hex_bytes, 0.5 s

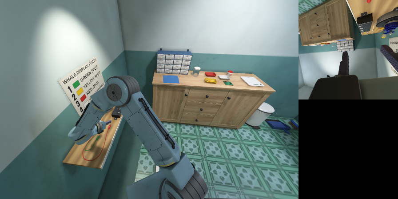R -260 557 440, 32 53 78, -94 7 34, 72. Base. Head -21 40. Camera 712, 0 64 76, 100 0 0

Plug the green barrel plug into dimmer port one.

B71A694DF6928BB805000800800800800800
